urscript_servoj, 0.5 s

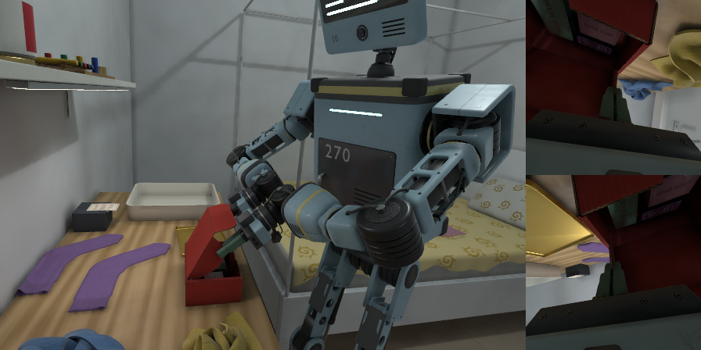R joints 40 49 -75 134 -12 -102 99, 369 -253 140, 73 -33 -59, 44 90 4, 2. L joints 69 8 -99 103 5 -80 93, 435 -82 140, 76 -23 -60, 25 97 -5, 2. Torso joints 514. Base. Camera 796 560 523, -57 -78 -24, -82 57 7
servoj([0.6927, 0.8488, -1.3164, 2.3409, -0.2008, -1.7870, 1.7331]) # right
rq_move(250) # right
servoj([1.2096, 0.1428, -1.7304, 1.7999, 0.0956, -1.4049, 1.6247]) # left
rq_move(250) # left
set_torso([0.514])
set_base([0.000, 0.000, 0.0000])

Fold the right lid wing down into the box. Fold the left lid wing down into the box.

servoj([0.6177, 0.8110, -1.5707, 2.1661, -0.7318, -1.7559, 1.8307]) # right
rq_move(248) # right
servoj([1.1046, 0.1759, -1.9352, 1.7516, -0.4413, -1.3609, 1.8069]) # left
rq_move(248) # left
